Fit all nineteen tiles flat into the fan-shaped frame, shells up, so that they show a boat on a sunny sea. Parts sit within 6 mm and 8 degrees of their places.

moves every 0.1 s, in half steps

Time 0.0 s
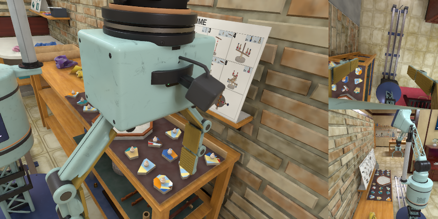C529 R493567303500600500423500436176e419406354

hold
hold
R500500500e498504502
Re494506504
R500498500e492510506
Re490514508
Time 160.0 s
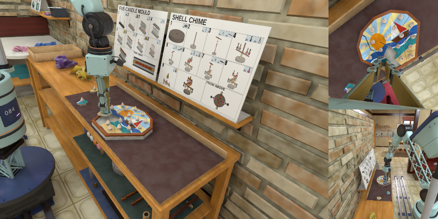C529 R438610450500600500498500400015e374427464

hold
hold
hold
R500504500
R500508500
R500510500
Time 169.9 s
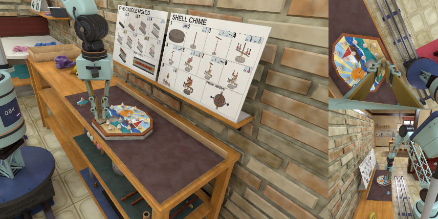C529 R436611438500600501401500490015e373428456

R500510500
R500510500
R500510500
R502510499
R500508500
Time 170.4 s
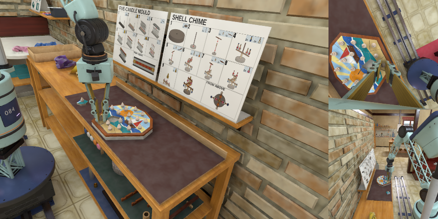C529 R436614438500600501401500490015e375430456

R500506500
R500504500
hold
hold
R498502501500500500512
hold
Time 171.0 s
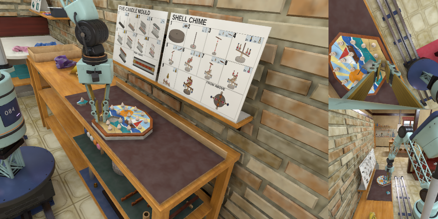C529 R436615438501600500401501490016e376430456

hold
hold
R499498498
R500484500
R500468500
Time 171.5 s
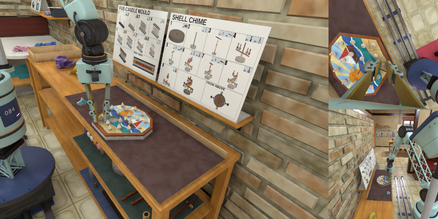C529 R436614438501600501401501490028e375430456

R495454509500498500500
R486450519500494500500
R466460544501488502500
R449474566501480502500
R437488585500470500500
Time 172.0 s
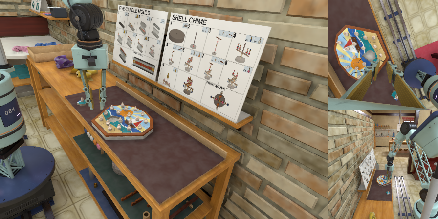C529 R429603447501600500402501481028e364421463

R428496595501464502500
R425500599501462502500
R424502597501462504500
R424500597503462503500
R430504594503462503500
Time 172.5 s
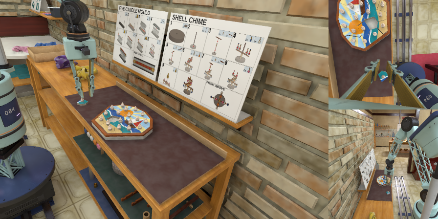C529 R411602470501600498413501451028e354413479

R437514579503464503500
R453526560504466505500
R473530534504474505500
R488528518504484505500
R496520506505492502500
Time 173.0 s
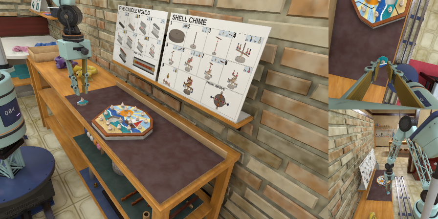C529 R398608487501600498432499426028e355414487

R500512500
hold
R500502500
hold
hold
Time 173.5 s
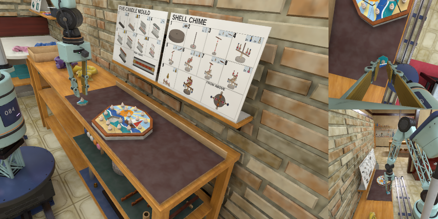C529 R398610487500600500433501426028e357415486

R500510500
R500520500500502500500
R499528498
R499528498500502500500
R500526500
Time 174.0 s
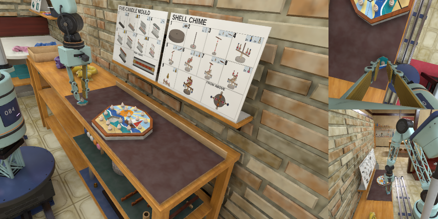C529 R398615487500600500432500427028e363418486

R500520500
R500514500
R500508500
hold
R500500500
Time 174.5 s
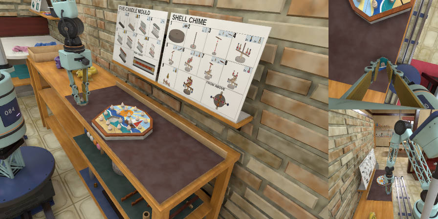C529 R398619487500600500432500427028e367420486

hold
hold
R500500500500500500472
hold
hold
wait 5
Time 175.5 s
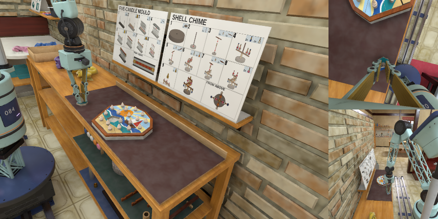C529 R398619487500600500432500427015e367420486

hold
hold
R500492500
R500476500
R505452496500502500500
R513432489500508500500
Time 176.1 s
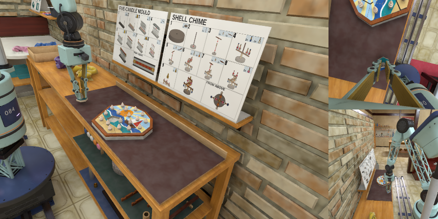C529 R399611486501600500431501428015e361417486

R528430474499524503500
R548446459499546503500
R566468444501568502500
R575486434500584500500
R580500430497592499500
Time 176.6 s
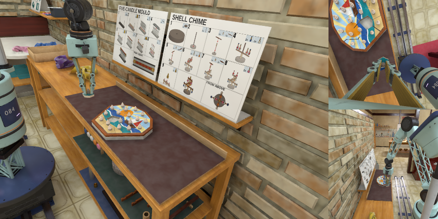C529 R414600473499600502402499478015e355413479

R579502432496590500500
R579502432495588498500
R579502432496590495500
R579504432496588495500
R578504430497578497500
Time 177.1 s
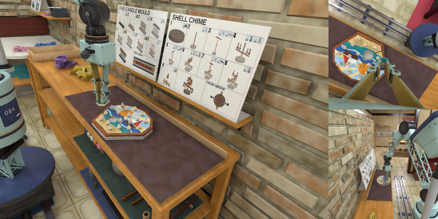C529 R436601455499600501419499558015e366421468

R575512434497564497500
R564528445497540497500
R545538461497520497500
R526536479
R510528492
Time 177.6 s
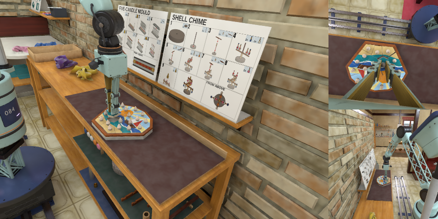C529 R448608444499600501437499578015e377430461

R501520497
R500512500
hold
hold
R500502500
R500504500
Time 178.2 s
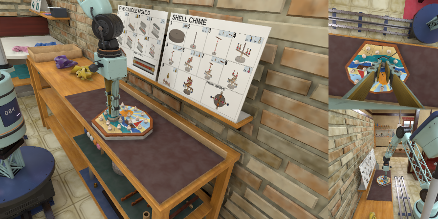C529 R448610443500600500437500577015e379432461

R500508500
R500510500
R500512500
R500510500
R500510500
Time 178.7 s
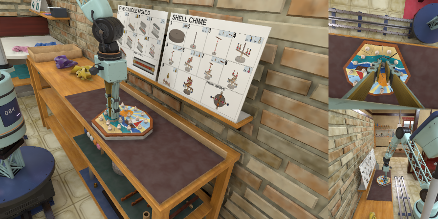C529 R448613443500600500437500577015e381433460

R500510500
R500508500
R500506500
hold
R500502500
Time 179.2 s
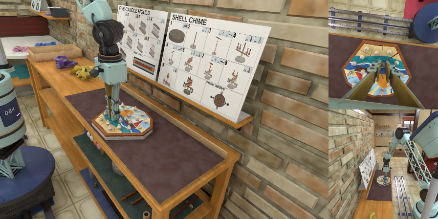C529 R448615443500600500437500577015e382434460

hold
hold
R500502500500500500512
hold
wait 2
R500498500
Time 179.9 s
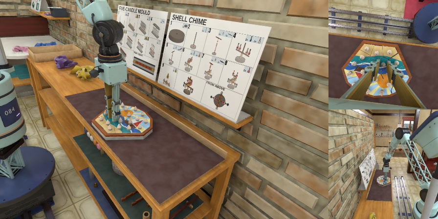C529 R448615443500600500437500577028e382434460

R500488500
R500472500
R500446500
R500424500
R500404500
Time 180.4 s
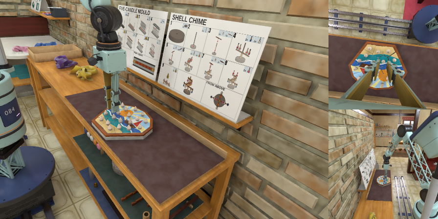C529 R448601443501600500437501577028e375428462

R502396499
R501404497
R502424495
R504450494
R504470494
